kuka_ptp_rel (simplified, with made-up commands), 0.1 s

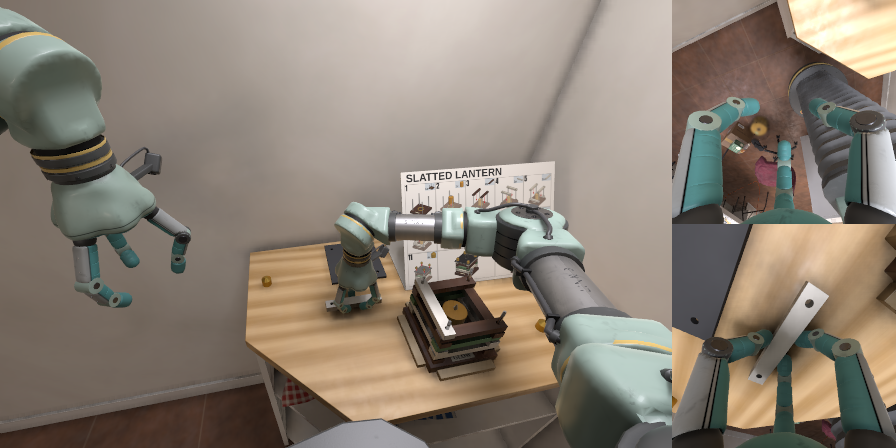R joints 75 42 -90 95 -132 97 34, 511 -237 16, 0 0 -100, -98 17 0, 28, tips 0 -23 146, 18 11 145, -18 11 145. L joints 113 29 -91 103 -107 118 -55, 451 109 316, 0 0 -100, 0 -100 0, 63, tips 0 40 147, 35 -20 147, -35 -20 147. Torso joints 378. Base. Camera 108 -32 606, 74 -29 -61, -36 -93 0

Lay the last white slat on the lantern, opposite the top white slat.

R: PTP_REL {A1 1.22, A2 0.51, A3 0.31, A4 1.10, A5 0.31, A6 1.53, A7 1.22}
R: GRIP(12.0)
R: SET_middle({middle_x -1.4, middle_y 0.3, middle_z 0.3})
L: GRIP(63.7)
